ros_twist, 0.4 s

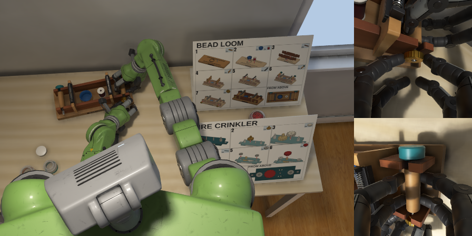R 622 79 47, -8 49 -87, 15 -85 -50, 15, tips 18 -16 145, 18 16 145, -18 15 145, -18 -16 145. L 548 65 37, 71 -28 -65, 15 -84 52, 23, tips 19 20 147, 18 -19 147, -18 -11 145, -18 11 145. Base. Camera -89 -91 1469, 37 -2 -93, -6 -100 0

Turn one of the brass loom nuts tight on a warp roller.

right_twist: {linear: {x: 0.000, y: 0.000, z: 0.000}, angular: {x: 0.00, y: 0.00, z: 0.00}}
right_gripper: {position: 0.000}
right_thumb: {thumb_x: 0.000, thumb_y: 0.000, thumb_z: 0.000}
right_index: {index_x: 0.000, index_y: 0.000, index_z: 0.000}
right_middle: {middle_x: 0.000, middle_y: 0.000, middle_z: 0.000}
right_ring: {ring_x: 0.000, ring_y: 0.000, ring_z: 0.000}
left_twist: {linear: {x: 0.000, y: 0.007, z: -0.005}, angular: {x: 1.03, y: 0.21, z: 0.00}}
left_gripper: {position: 0.006}
left_thumb: {thumb_x: 0.000, thumb_y: -0.019, thumb_z: -0.008}
left_index: {index_x: 0.000, index_y: 0.023, index_z: -0.011}
left_middle: {middle_x: 0.000, middle_y: 0.020, middle_z: -0.008}
left_ring: {ring_x: 0.000, ring_y: -0.020, ring_z: -0.008}
cmd_vel: {linear: {x: 0.000, y: 0.000}, angular: {z: 0.000}}
